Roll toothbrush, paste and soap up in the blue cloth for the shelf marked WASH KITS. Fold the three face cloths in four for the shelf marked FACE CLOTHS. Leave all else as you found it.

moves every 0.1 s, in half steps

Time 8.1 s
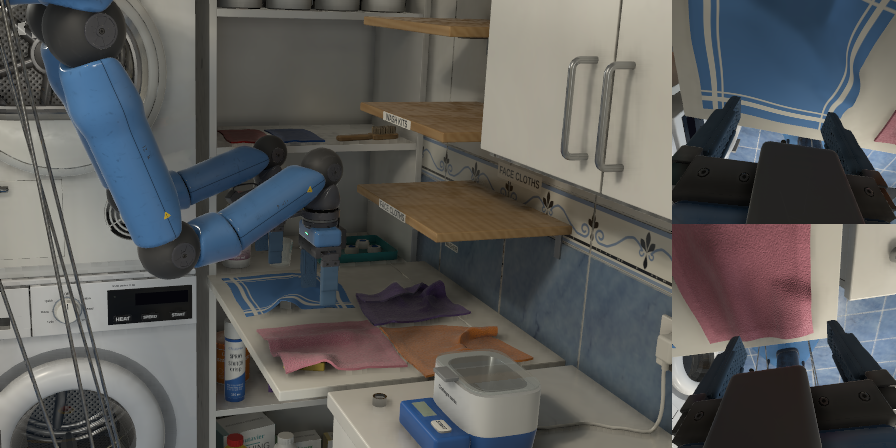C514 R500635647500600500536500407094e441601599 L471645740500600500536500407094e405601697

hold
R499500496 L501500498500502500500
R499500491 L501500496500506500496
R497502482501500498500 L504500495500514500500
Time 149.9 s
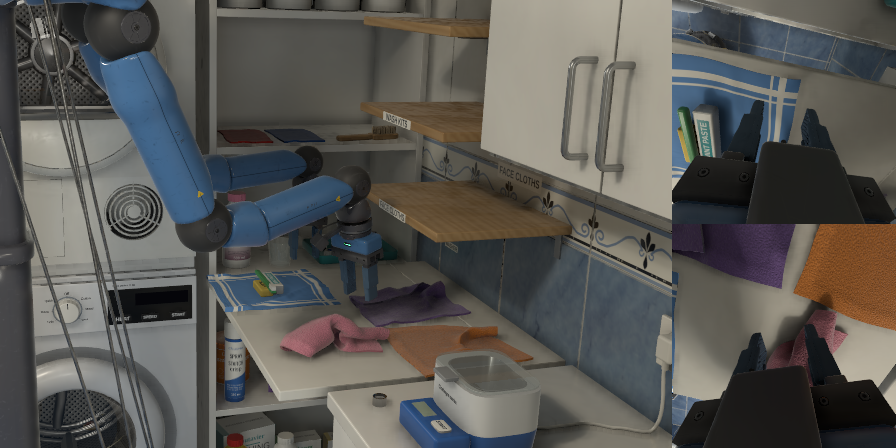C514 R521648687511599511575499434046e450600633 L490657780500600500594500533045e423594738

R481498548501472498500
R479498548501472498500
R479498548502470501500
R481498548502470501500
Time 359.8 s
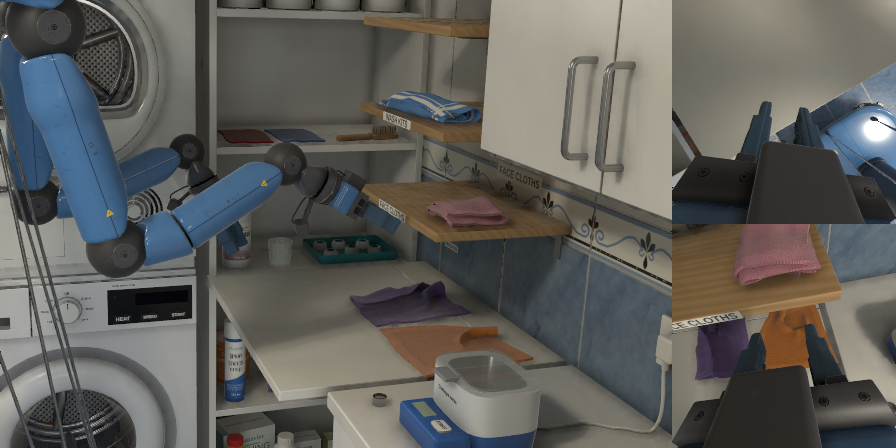C514 R532603658582550528533500405047e419604606 L456637723547588497463516409029e358607695

R490576497495498517509
R494578498492498518500
R498576499492498518504
R506574502495500517500
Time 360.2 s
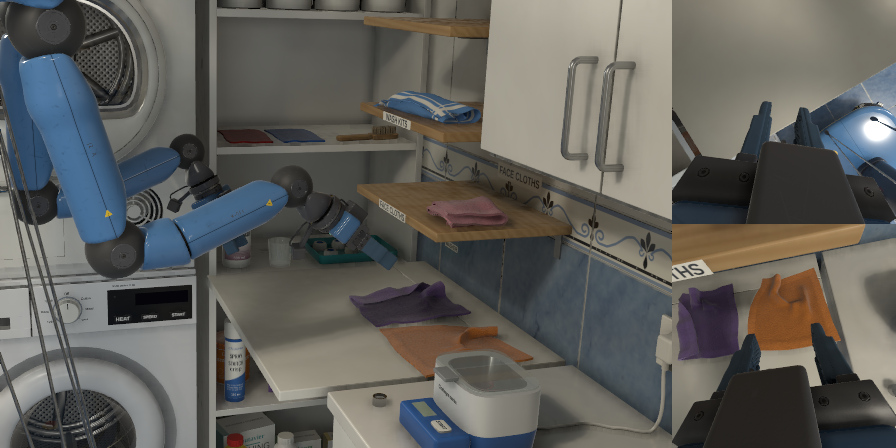C514 R531622657573563527534500406060e419604606 L456637723547588497463516409029e358607695

R513574506495500515504
R520572509493498515500
R526572510493498517504
R532570512495498517500
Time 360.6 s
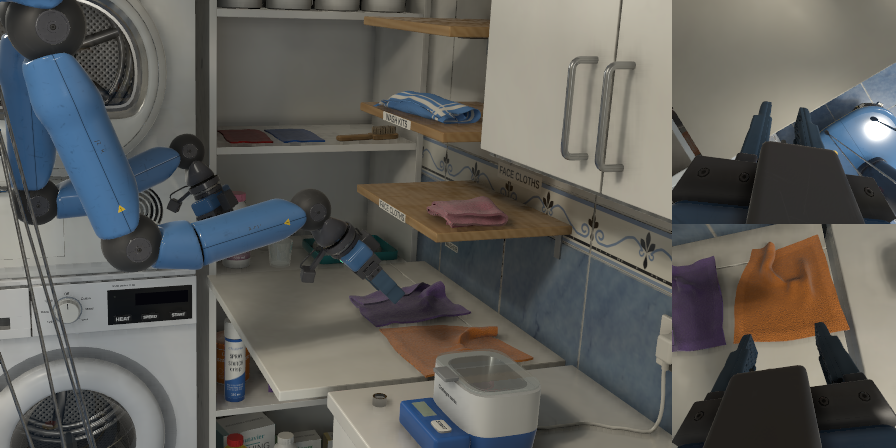C514 R535638659565572524535500406068e426601609 L456637723547588497463516409029e358607695

R532568512495500515500
R532566512493500515500
R533564515493498515500
R533558515496500513500
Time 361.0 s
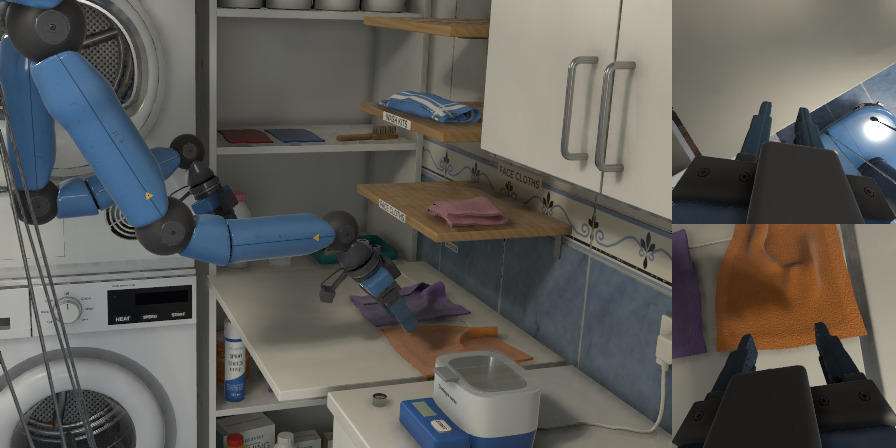C514 R543653662556580521536500407068e439595615 L456637723547588497463516409029e358607695

R531552514497500510503
R524540510498500508500
R515526505498500506500
R506512502
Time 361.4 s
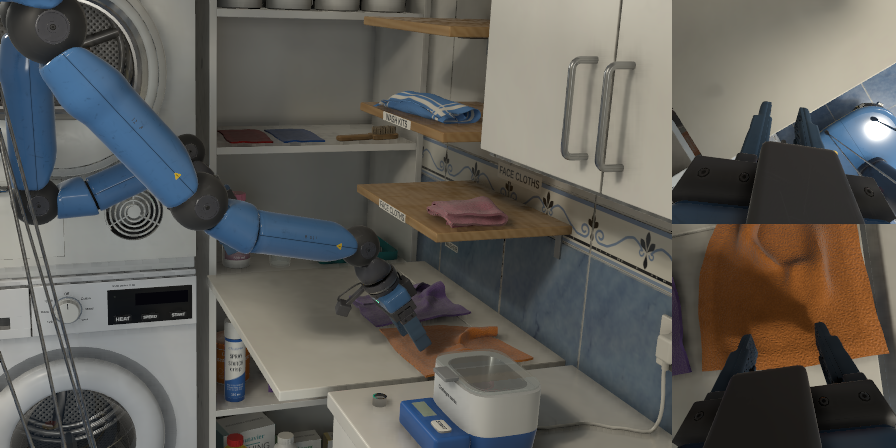C514 R548662664551584520535501407068e451586620 L456637724547588497463516409029e358607695

R500502500
hold
hold
hold
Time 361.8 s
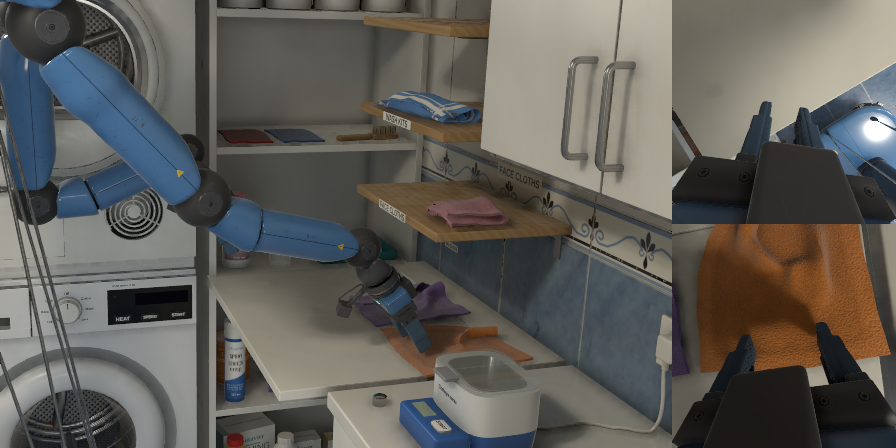C514 R548663664550584520536501407071e451585621 L456637723547588497463516409029e358607695

hold
hold
R500502500
R500504500
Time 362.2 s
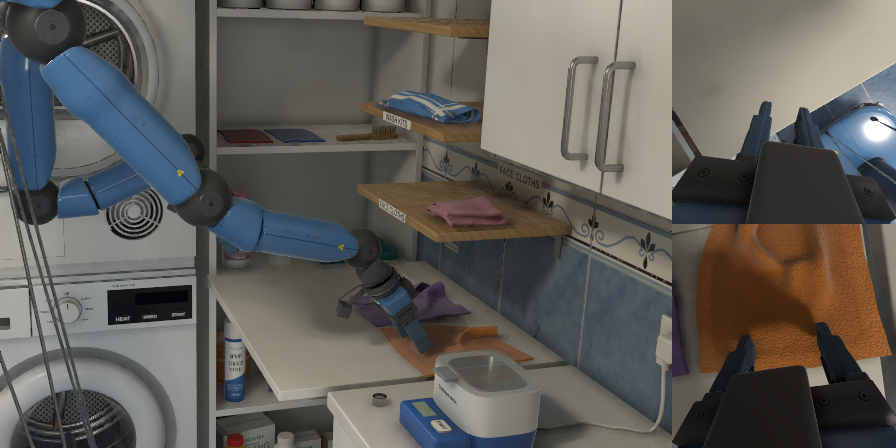C514 R548663664550584520536501407071e451585621 L456637723547588497463516409029e358607695

R500506500
R500508500
R500510500
R500510500
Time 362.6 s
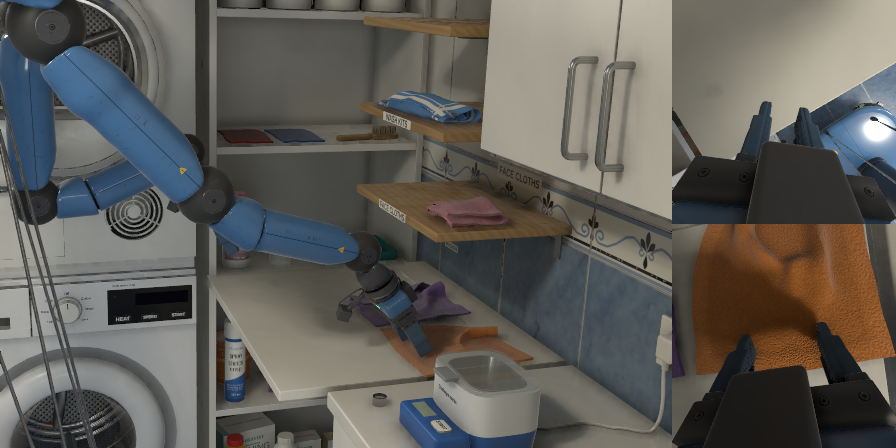C514 R548665664551584520536501407071e452584621 L456637723547588497463516409029e358607695

R500510500
R500500500500500500497
R498498499
hold
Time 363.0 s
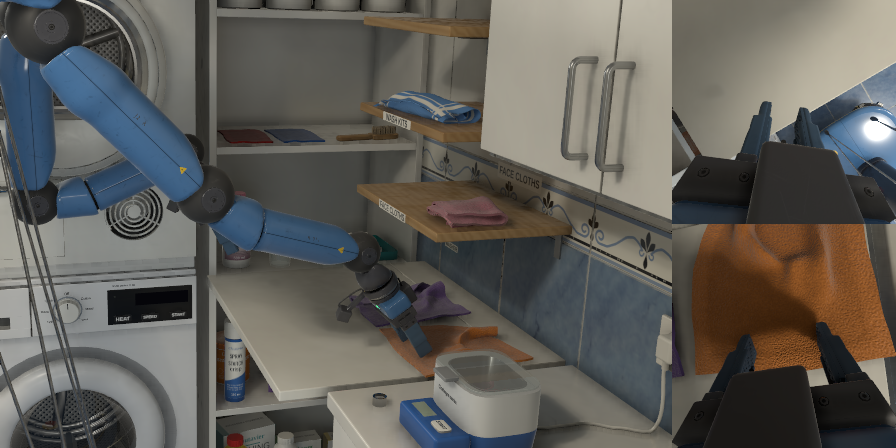C514 R548665664551584520536501407071e453584621 L456637723547588497463516409029e358607695

R500502500500500500509
hold
hold
hold
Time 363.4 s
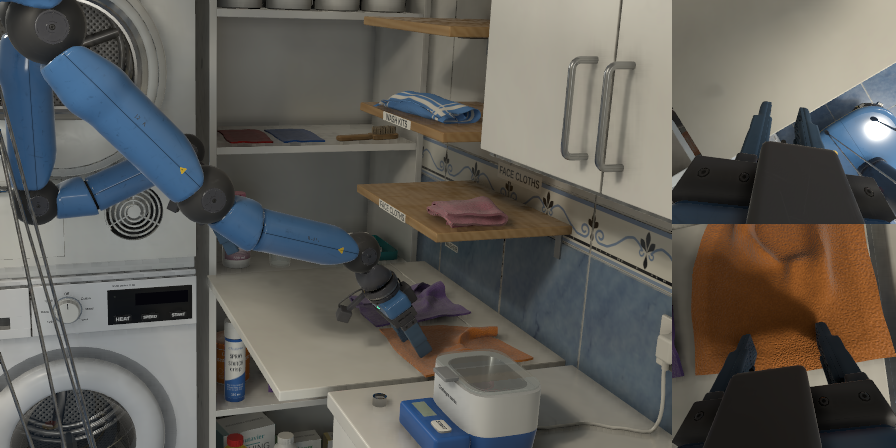C514 R548665664551584520536500407070e453584621 L456637723547588497463516409029e358607695

R496500499
R490500497
R482500496
R474500496
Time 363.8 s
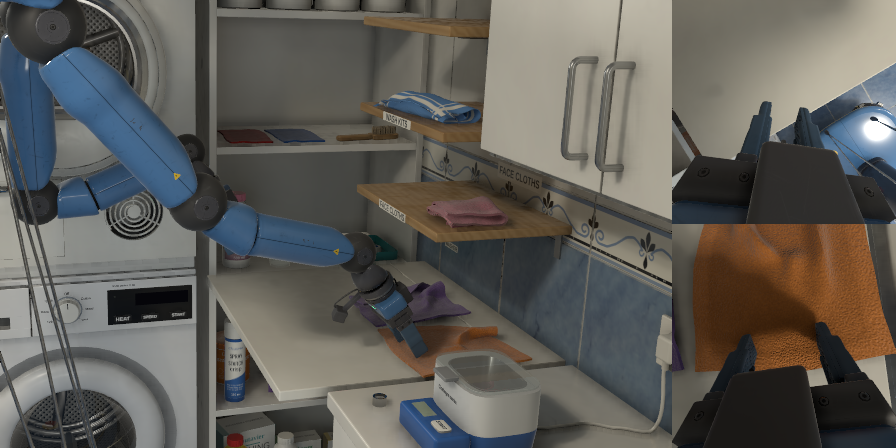C514 R546665664551584520536501407070e449587620 L456637723547588496463516409029e358607695

R466500494
R462500494
R462500494
R462502494
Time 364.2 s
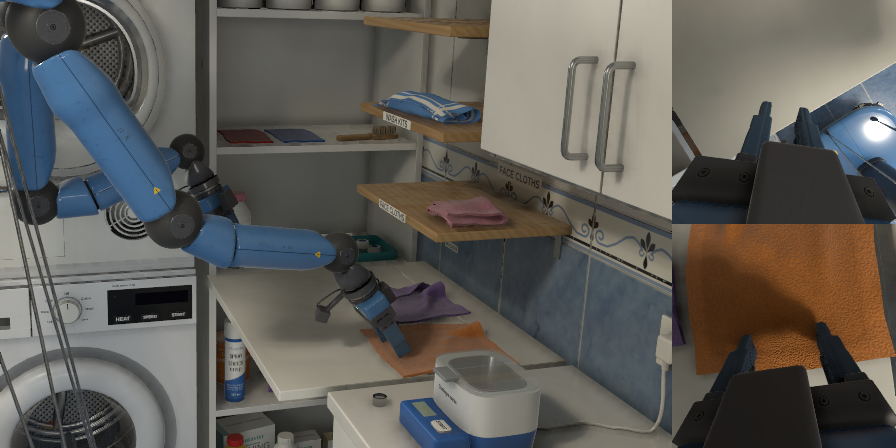C514 R537665662551584520536501407070e440594617 L456637723547588496463516409029e358607695

R463502492
R464500493
R463500492
R462502494
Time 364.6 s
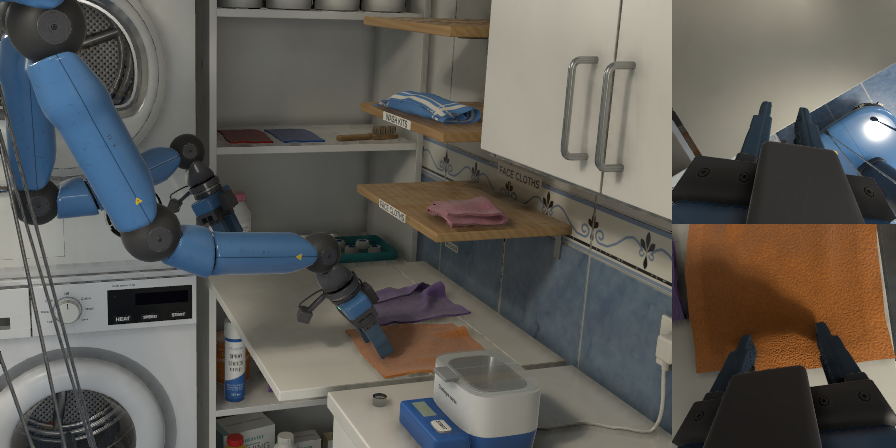C514 R530665661551584520535501407070e431599613 L456637723547588496463516409029e358607695

R462502494
R462500494
R463500492499500502500
R463502492
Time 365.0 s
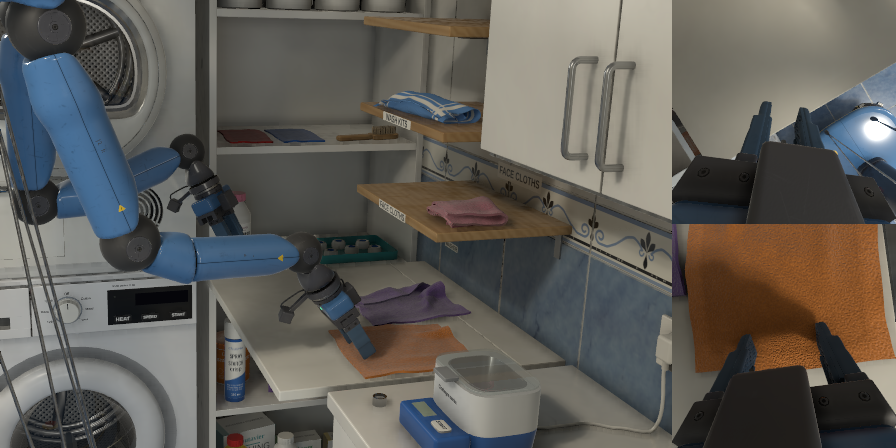C514 R521665660550584519536500407070e424602610 L456637723547588496463516409029e358607695

R462500494
R462500494
R463502492
R463500492
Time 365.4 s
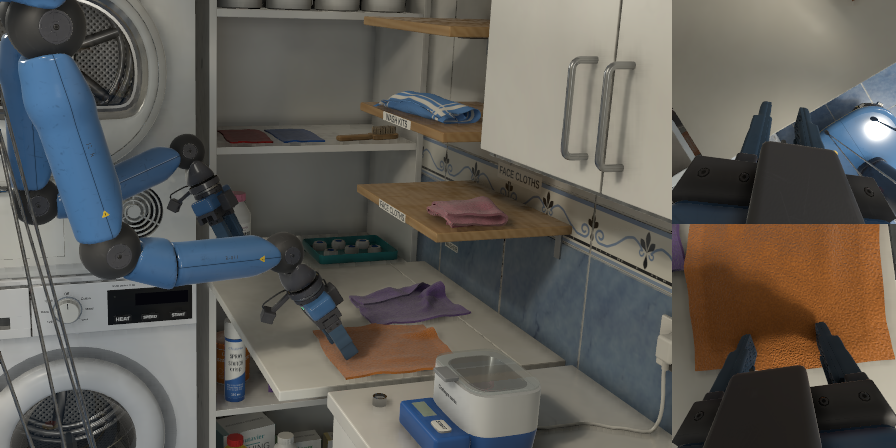C514 R512665658550584519536500407070e416604606 L456637723547588496463516409029e358607695

R462500494
R462502494
R464502493
R466500494
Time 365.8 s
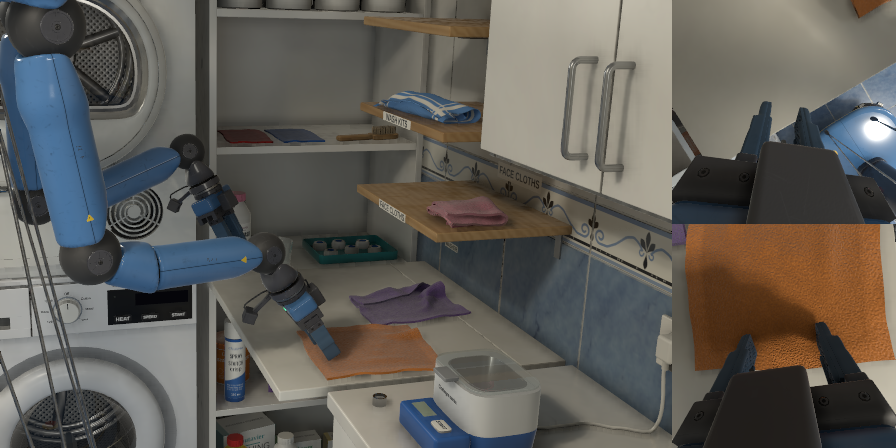C514 R505665657550584519535500407070e409606603 L456637723547588496463516409029e358607695

R472500495
R480500496
R490500499
hold
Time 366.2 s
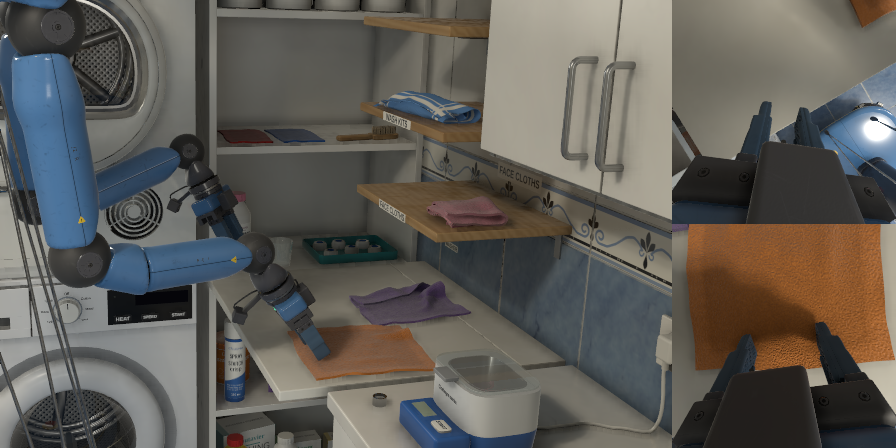C514 R500665657550584520536500407070e405606600 L456637723547588497463516409029e358607695

hold
hold
R496502499
R492502498
R485500495500498500500
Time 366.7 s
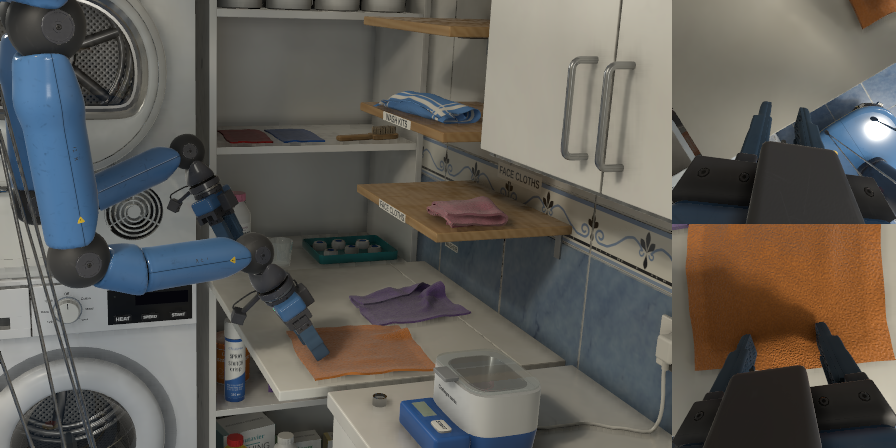C514 R500665656550584520536500407070e405606600 L456637723547588497463516409029e358607695

R477500493
R471502491500498500500
R468500490500498500500
R467500492500498500500
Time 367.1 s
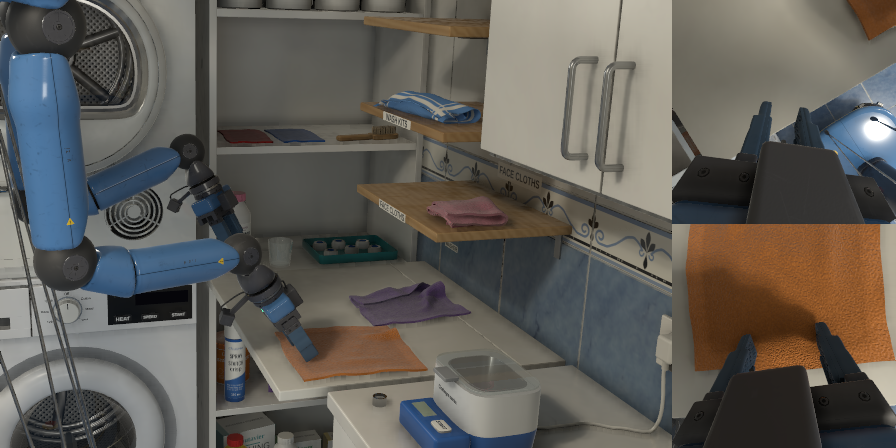C514 R494665655550584520537500407070e400607597 L456637723547588496463516409029e358607695

R465502491500498500500
R468500490500496500500
R468500490
R468502490500498500500
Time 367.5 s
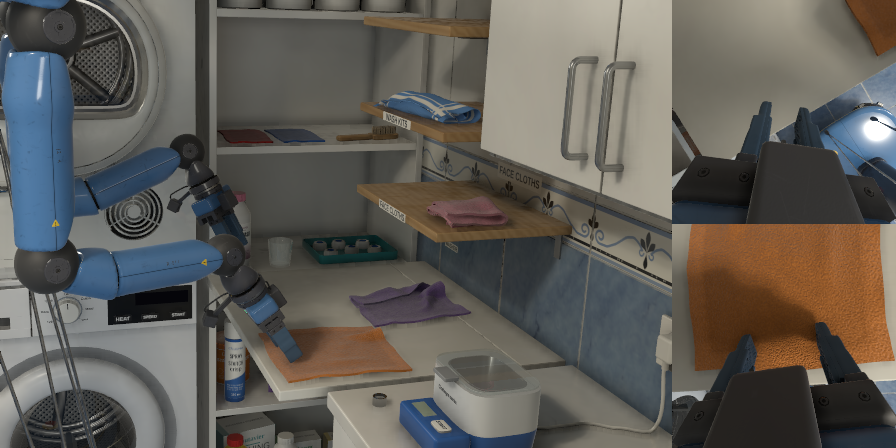C514 R486665653550584521539500408070e394607592 L456637723547588496463516409029e358607695

R471500493500498500500
R477500493
R483502495500498500500
R490502497
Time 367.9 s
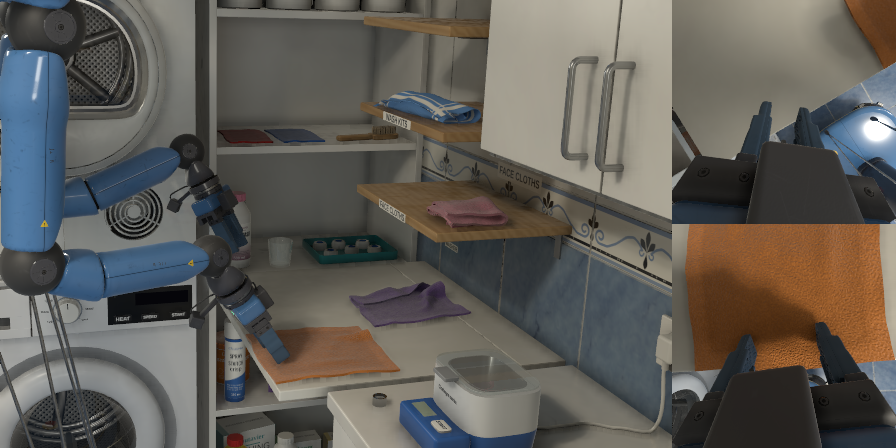C514 R481665651550584522540500408070e390606589 L456637723547588497463516409029e358607695

hold
hold
R500498500
R502488501 L505498497502502501500
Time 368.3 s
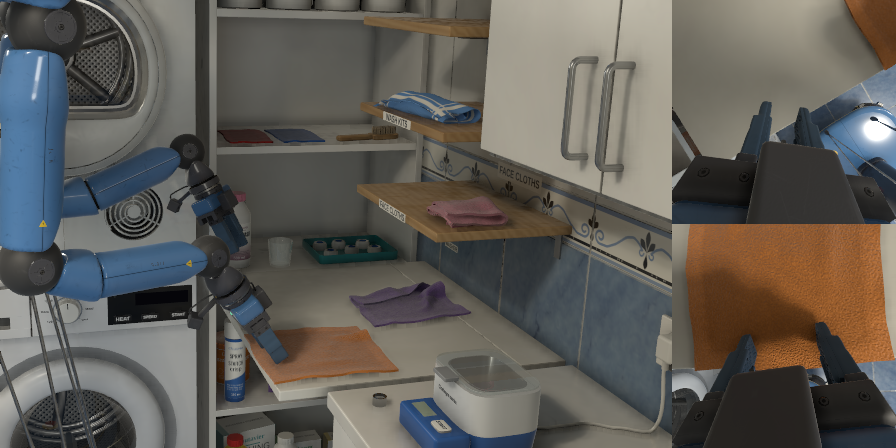C514 R481665651550584522541500409070e389606589 L456637723547588497463516409029e358607695

R504476501500500500497 L513496493501504503500
R507460504499498502500 L522492490503508505500
R511452506495494503500 L530490486505510506503
R518452504491486503500 L535490484506510508500
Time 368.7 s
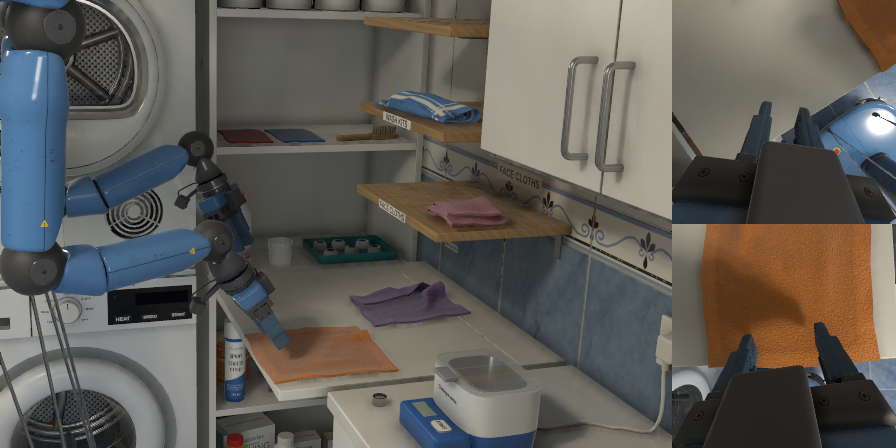C514 R482657652548585522542499409067e391606590 L460635721544590496457517411029e363607697

R523456499488478505497 L537488482506512508500
R528460496486476504500 L540488481506512508500
R533462496486476504497 L538490480506512508500
R536464492486476506500 L537490482506514508500
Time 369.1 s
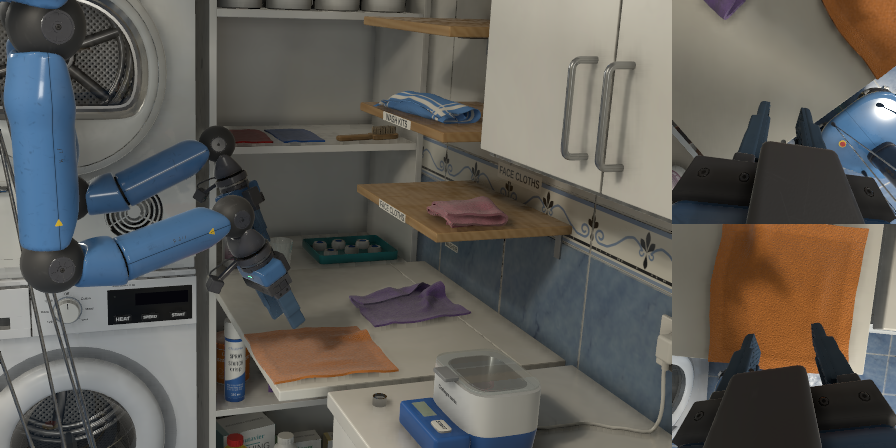C514 R488648651542588521558492419061e397607595 L468633717538593497448518416032e373606700

R538466491486476506497 L537490482506514508500
R541470490484476505500 L538492480505512510500
R543472489484476505500 L538492480503512509500
R544474487486478506500 L538492480504512508500
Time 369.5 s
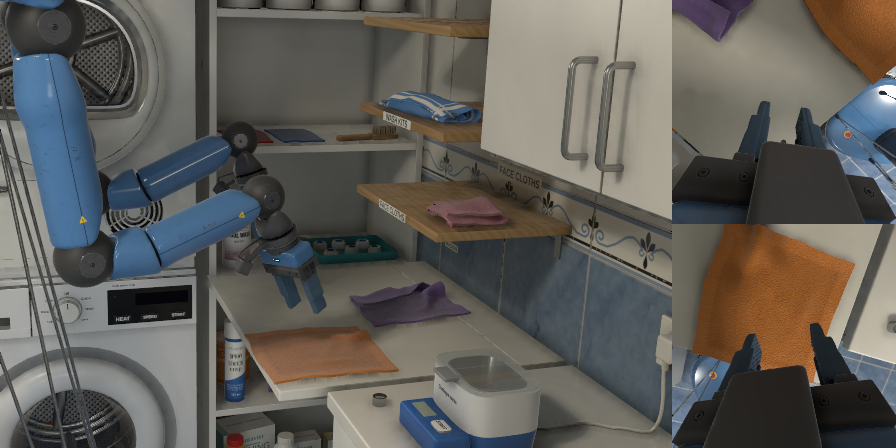C514 R496642649535592518571487430058e409606601 L476632713532595497440518422032e385603701

R544476487486478506495 L538494480506512508500
R543480489486476504500 L535496482506512508500
R542484488486476504497 L536496480506514508503
R538486491484476503500 L538496480506514508500
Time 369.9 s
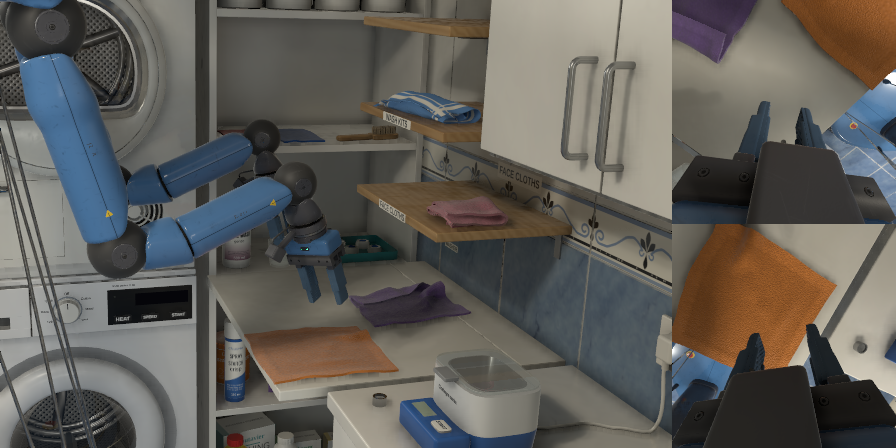C514 R506637646527595513584484448050e421603606 L485630708525597499431517430032e395600700

R536488492486476506500 L538498480506512508500
R533492494489476507500 L535500482504512508500
R533492496492474506496 L536500480502514507500
R533492496494474506500 L536500478502514507500
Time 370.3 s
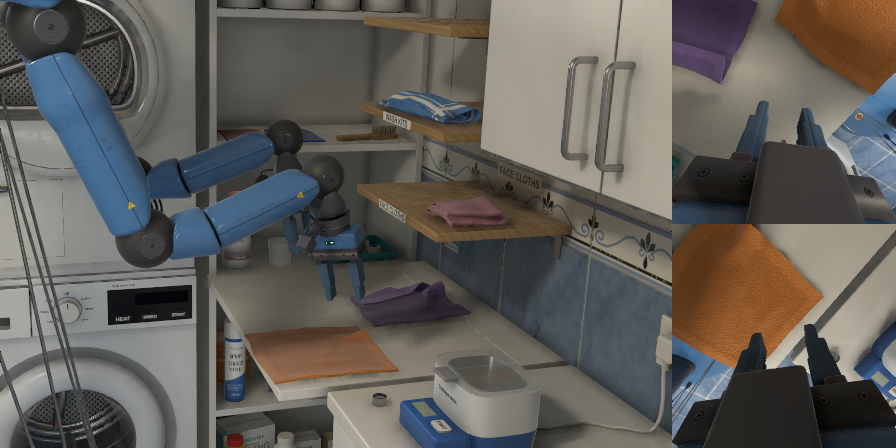C514 R514635644520598509593484467046e431599609 L493630704519598500423514438035e405595699

R531492495494474506500 L536498478502514507500
R528494496494474506500 L536500478500514506500
R530494497494472506495 L536500480500514506500
R530494497494472506500 L536500480502514507500
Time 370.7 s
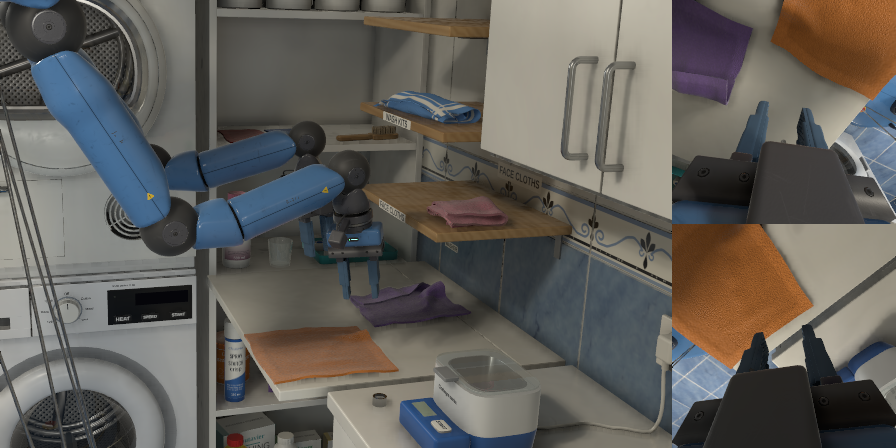C514 R521633643513599508599488487041e441595611 L501630699513599499416511447035e415588697

R528496496494474506500 L538500479502514507500
R528496496494474506500 L536502478501514509500
R528496496494474506496 L536502478500514508500
R526496496494474506500 L538502479500514506500
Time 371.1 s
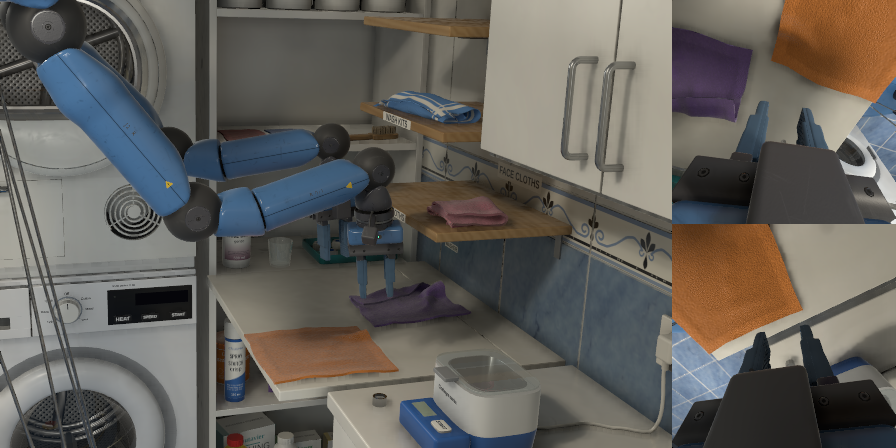C514 R527633642506600506599494508037e450589613 L509631694506600499410505456035e426578695

R526498498492474506500 L536502478502514507500
R525498500494474506500 L534502479502514507500
R521498498494478505497 L531502482501512504500
R516498497495484503500 L523502486501508504500
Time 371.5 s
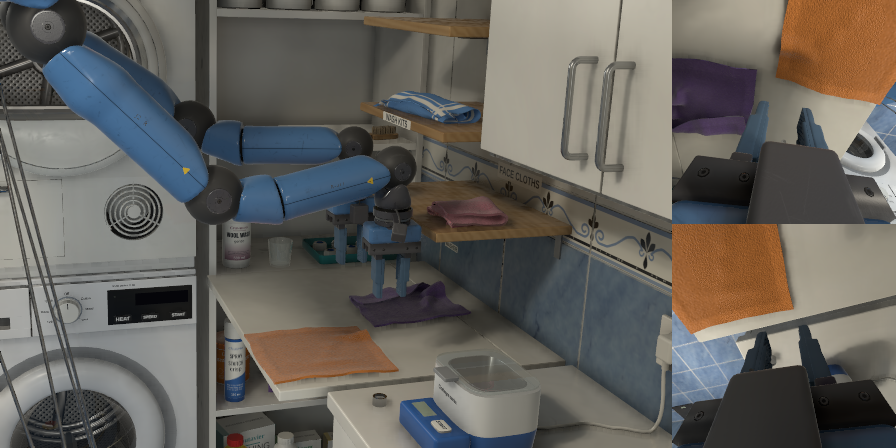C514 R532632642501600502597499526034e457582615 L516632690502600500406502465035e436564693

R511498499497488501500 L514502490501506503500
R504498501499494502500 L506500495
hold
hold
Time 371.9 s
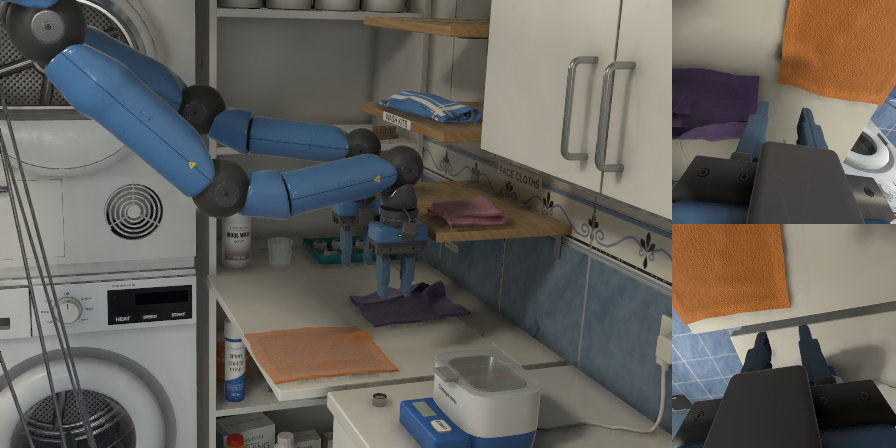C514 R534632642499600500595501532034e459580616 L519632688500600501405500469035e440558692

hold
hold
hold
hold
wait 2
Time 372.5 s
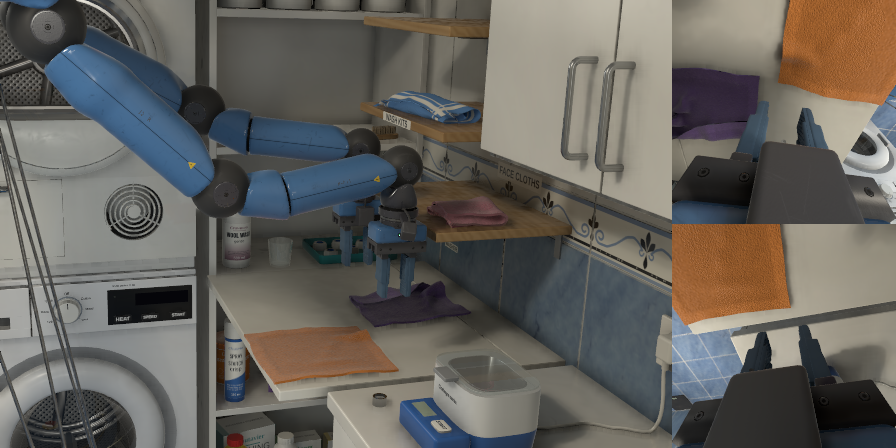C514 R534632642499600500595501532034e459580616 L519632688500600501405500468035e440558692

R500504500 L499502502
R500514500e500514500 L501514503e504506501
R500528500e500532500 L502528501e504524501
R500542500e498542499 L501542498e502536501
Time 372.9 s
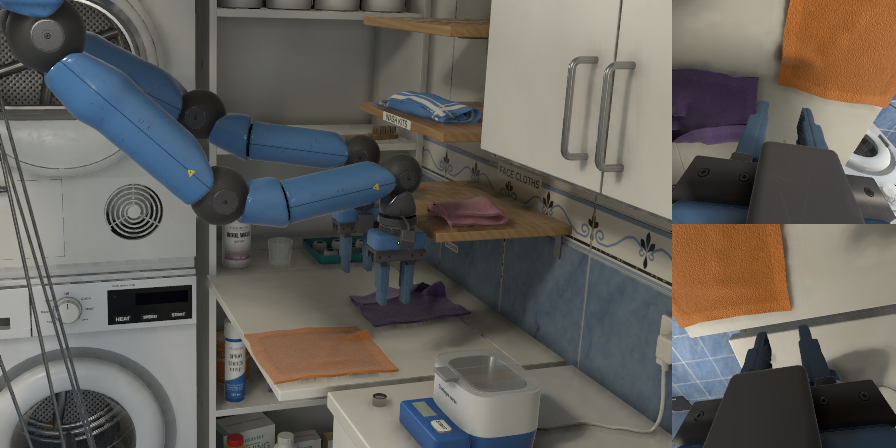C514 R534637642499600500595501532034e459583616 L519637688500600501405500468035e440560692

R502552501e498542499 L503550499e506530500
R502550501e500542500 L502550501e506530502
R500540500e500542500 L499542502e500540500
R498538499e498542499 L498540499e499542502
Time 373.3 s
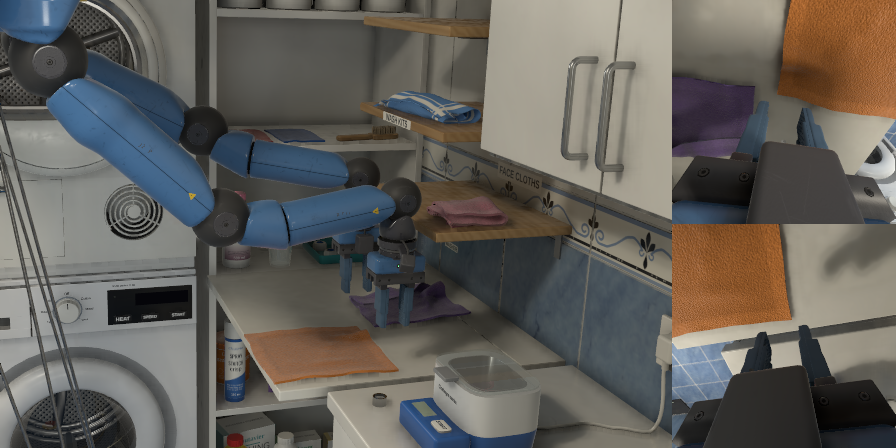C514 R534646642499600500595501532034e459592616 L519646688500600501405500468035e441568692

R498538499e498542499 L498538499e500540500
R500538500e500540500 L498538499e500540500
R500536500e500540500 L500536500e499540502
R500538500e500540500 L500538500e500540500
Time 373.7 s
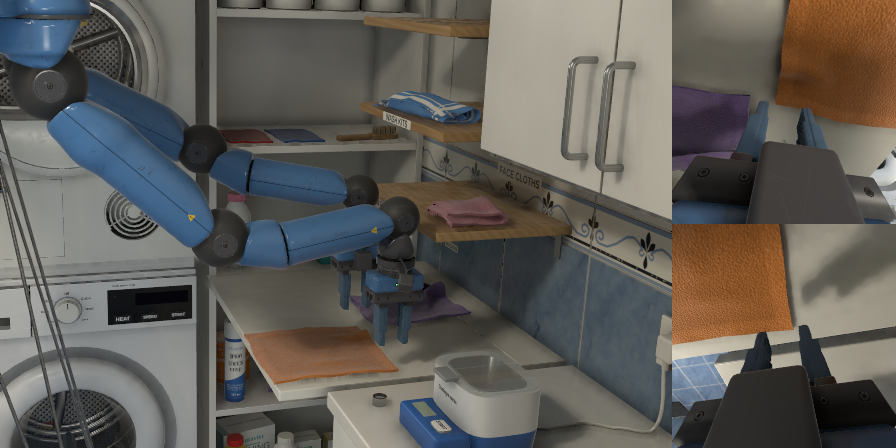C514 R534656642499600500595501532034e459601616 L519656688500600501405500468035e441577692

R500534500e500540500 L500532500e497544501
R500520500e500534500 L500520500e496544501
hold
hold
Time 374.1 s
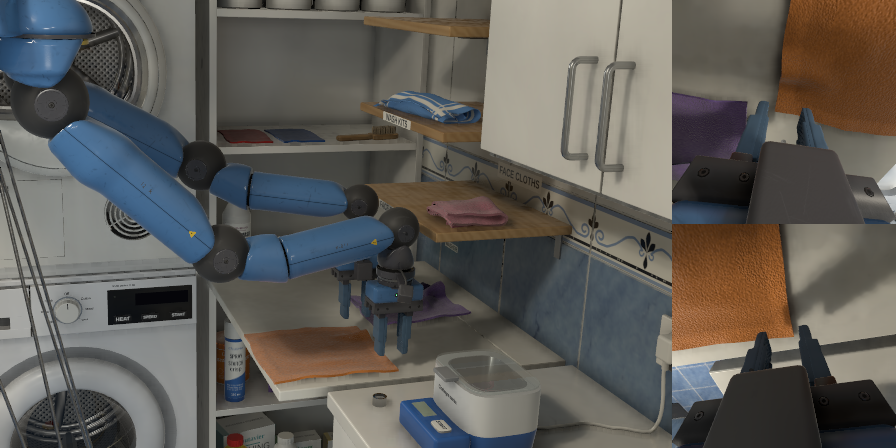C514 R534659642499600500595501532034e459607616 L519659688500600501405500468035e440585692

hold
hold
hold
R500504500 L500504500499500502500
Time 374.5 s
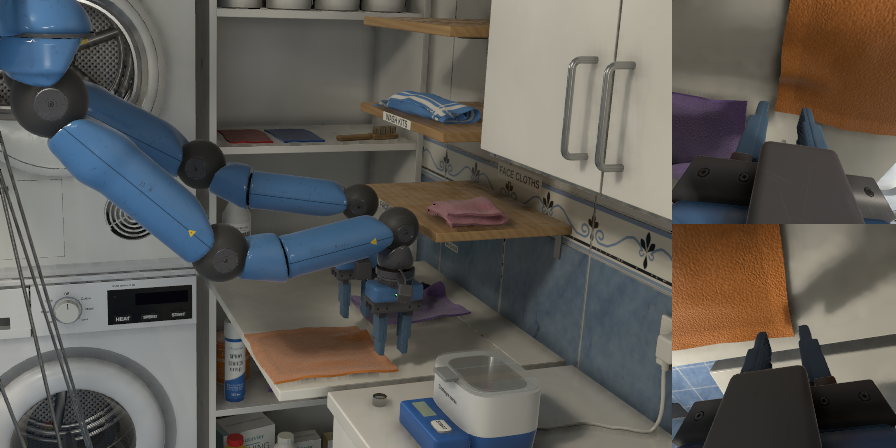C514 R534660642499600500595501532034e459607616 L519659688500600501405500468035e440585692

R498508499 L500508500
R498512499499500502500 L501512498
R499516497 L497514497499500502500
R499516497499500504500 L496510499
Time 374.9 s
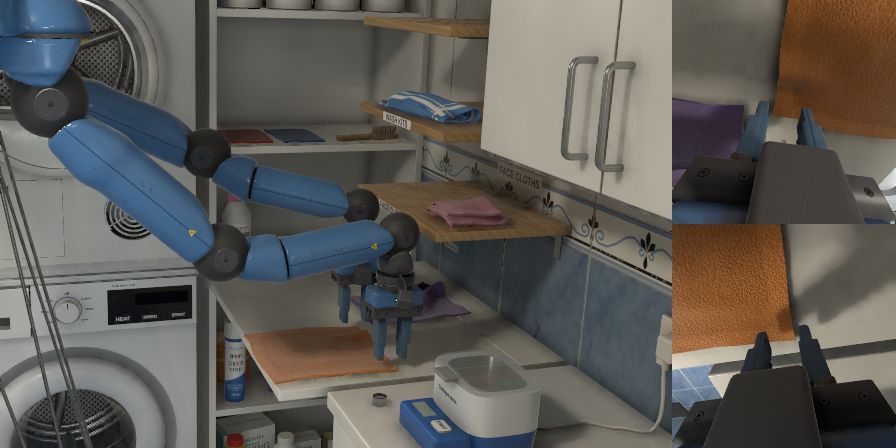C514 R534663641498600500595502532034e459607616 L518662688499600500405499468035e443579692

R497516497 Le510480501
R498508499
hold
hold
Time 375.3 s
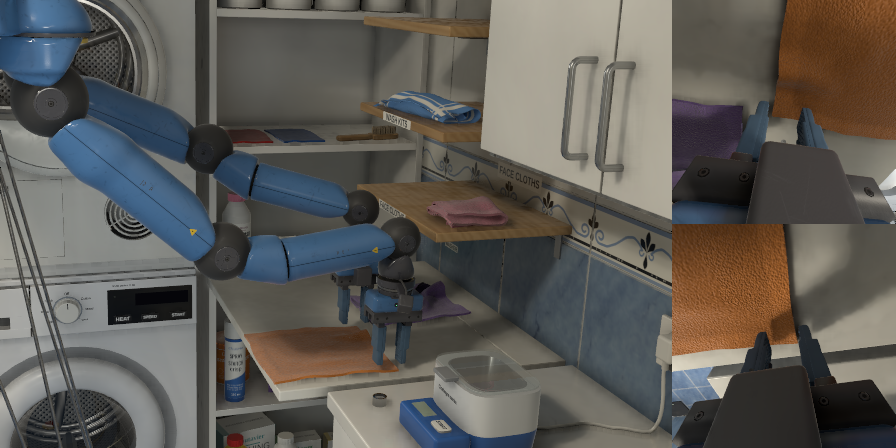C514 R533664641497600499595503532034e460606616 L518662688498600500405499468035e444577692

R500500500
hold
hold
hold
R500502500 L500502500e506484500
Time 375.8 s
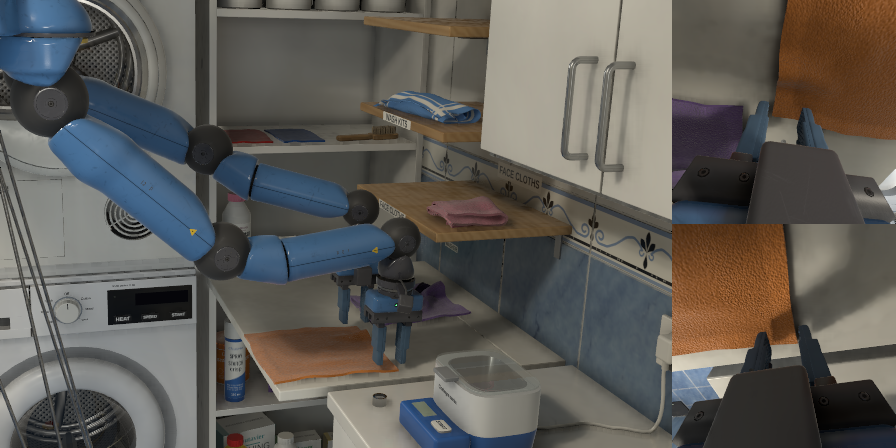C514 R534664641497600499595503532034e460606616 L518662688499600500405499468035e444577692

Le508478500
R500504500 L500504500
R500506500 L498506499
R500508500 L498504499
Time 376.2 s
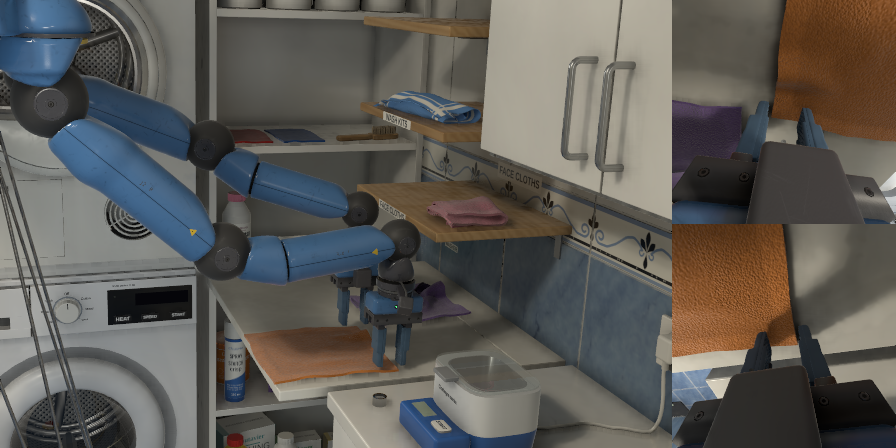C514 R534665641497600499595503532034e460607616 L518663688499600500405499468035e445575692

R498508499
R498506499
hold
hold
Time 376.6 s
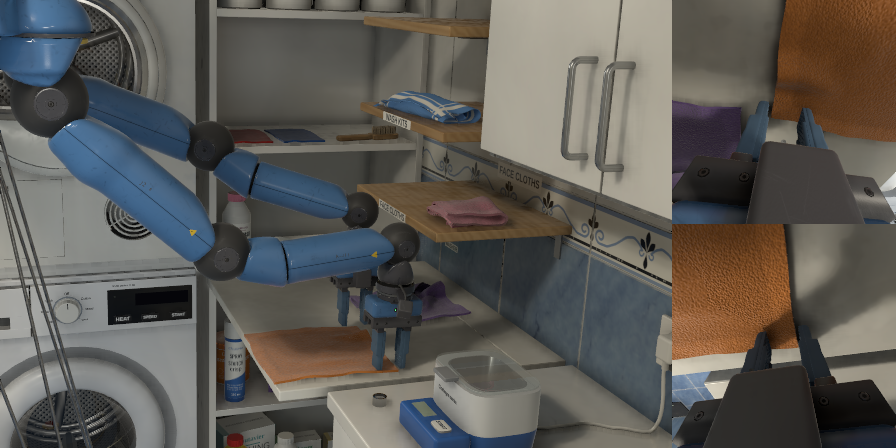C514 R533667641497600499595503532034e460607616 L518663688499600500405499468035e444576692

hold
L500502500
L500504500
R500502500 L497504501
hold
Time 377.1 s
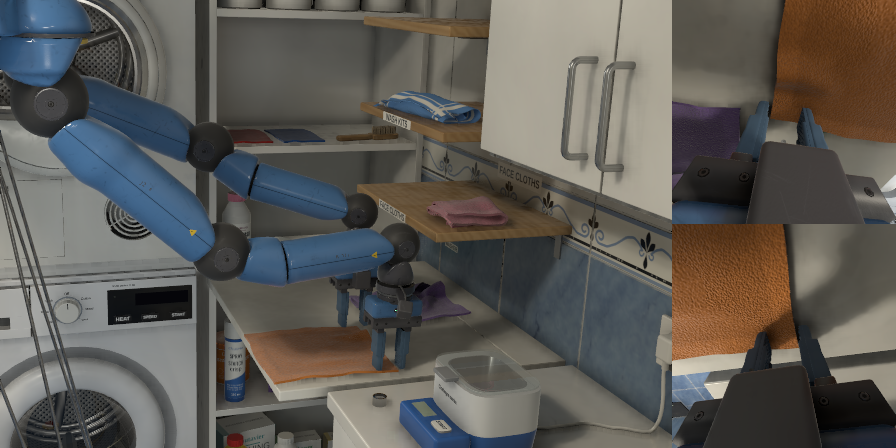C514 R533667641497600499595503532034e460607616 L518664688499600500405499468035e444576692

hold
hold
Le504488501
hold
hold
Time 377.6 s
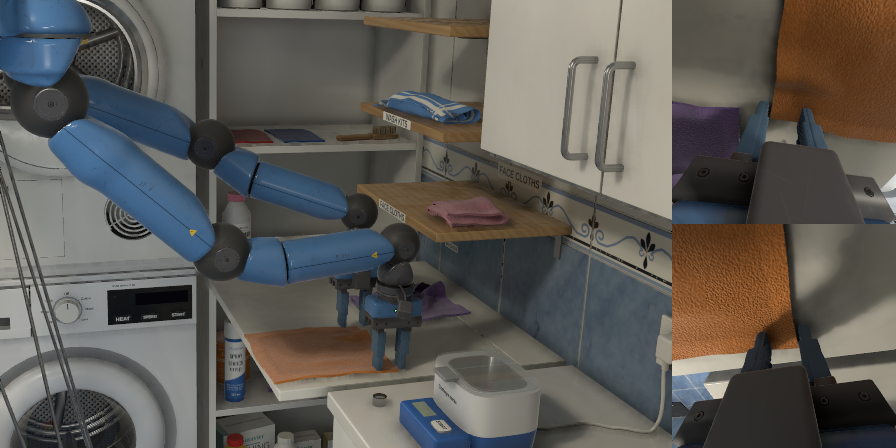C514 R533667641497600499595503532034e460607616 L518664688499600500405499468035e445575692

L503500499
hold
Re502504501 Le500506500
Le506490500
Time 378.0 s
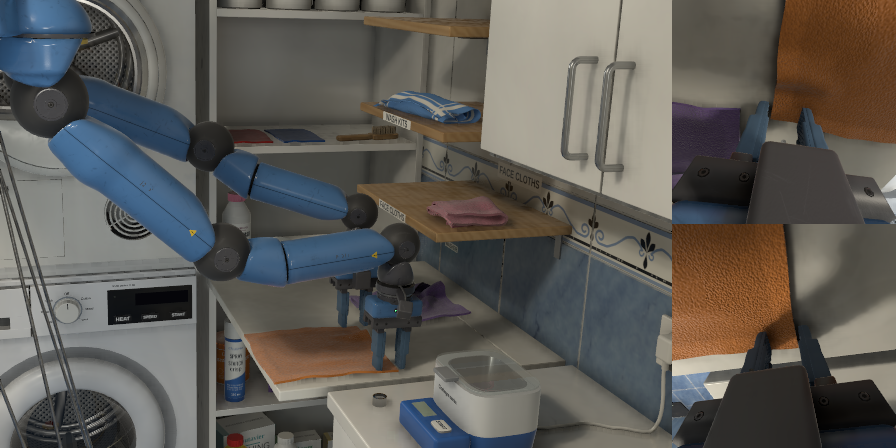C514 R533667641497600499595503532034e460607616 L518664688499600500405499468035e444576692

Le510478501
hold
Le506486502
hold
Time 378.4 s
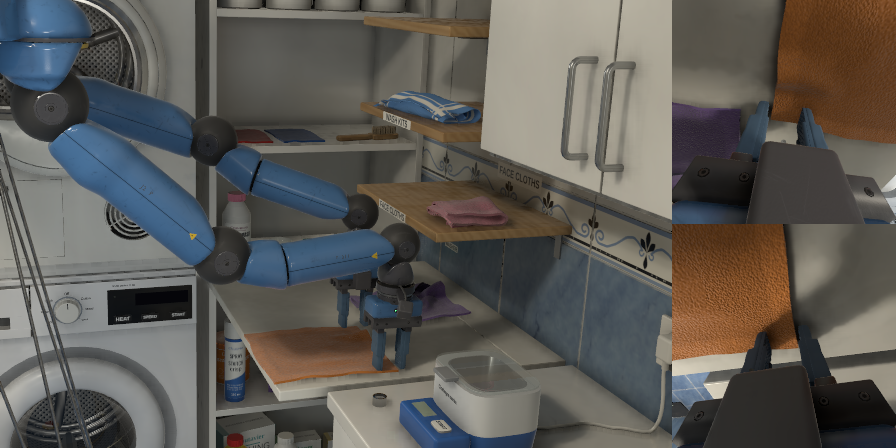C514 R533667641497600499595503532034e460608616 L518664688499600500405499468035e446572692

hold
Le504490501
hold
hold
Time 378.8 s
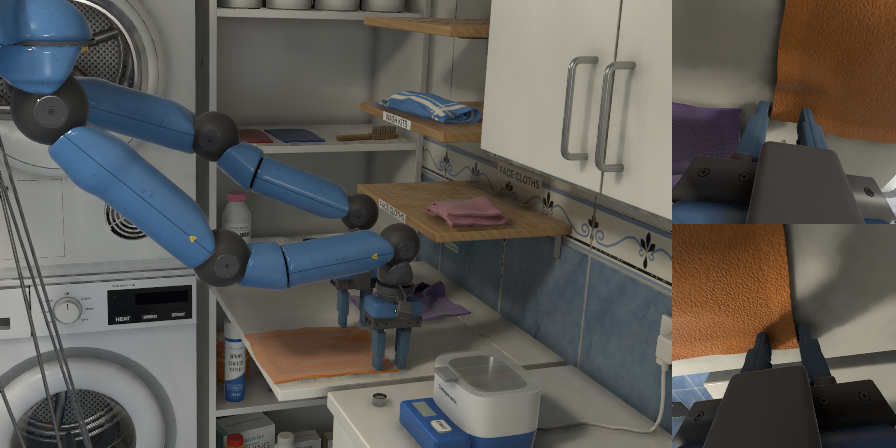C514 R533667641497600499595503532034e460609616 L518664688499600500405499468035e447571692

Le504500501
L500500500
hold
hold
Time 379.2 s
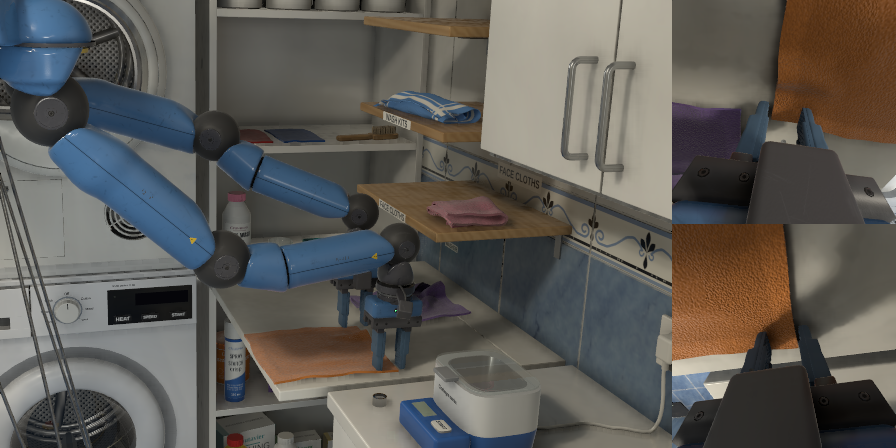C514 R533667641497600499595503532034e460610616 L518664688499600500405499468035e447570692

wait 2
L500500500
L502500501498500499500
L504502499494498498500
L507500498492498500500
